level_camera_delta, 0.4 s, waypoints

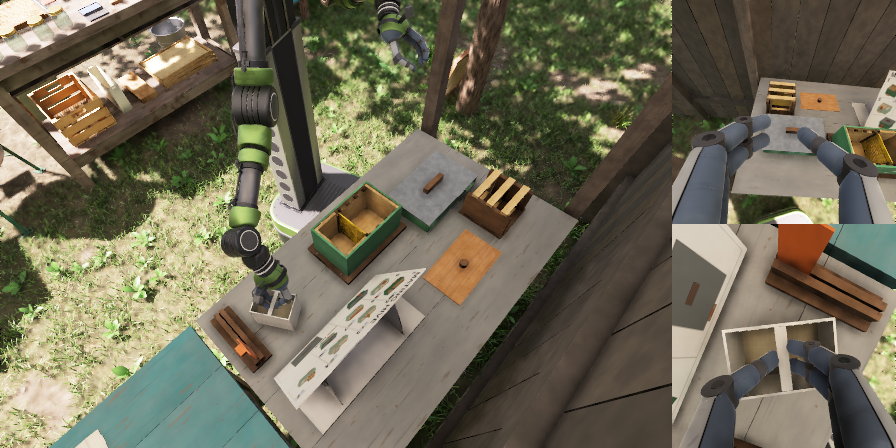R -239 989 379, -13 96 -24, -97 -7 25, 6, tips 0 -12 144, 12 10 146, -12 11 146. L 191 683 982, 58 58 -58, -70 0 -71, 29, tips 0 23 146, 12 -22 147, -12 -22 147. Base. Camera 1090, -5 84 54, 100 6 0

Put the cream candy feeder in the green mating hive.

R509438509500499500494t500523487i500480490m500481491 L500500501500500500501t500500500i500500500m500500500 B500501500
